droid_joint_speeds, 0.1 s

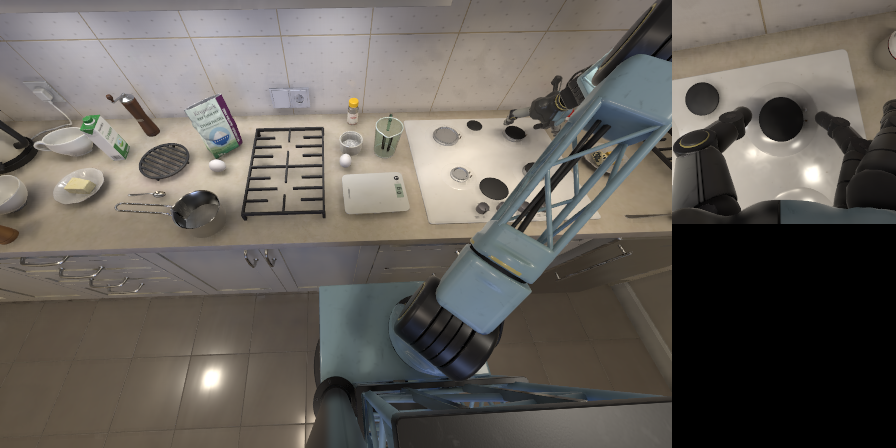R joints 43 46 0 80 -148 -31 -143, 779 -564 65, 51 -10 -86, -24 -97 -3, 87, tips 0 -56 176, 30 124 157, 0 54 178, -30 125 157. Torso joints 485. Base. Camera 6 199 712, 49 -2 -87, -5 -100 0

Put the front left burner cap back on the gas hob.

[-0.01, -0.01, 0.32, 0.11, -0.11, 0.02, -0.72, 0.44, 0.000, 0.000, 0.000, 0.000, 0.000, 0.000, 0.000, 0.000, 0.000, 0.000, 0.000, 0.000, 0.000, 0.000, 0.000, 0.00]
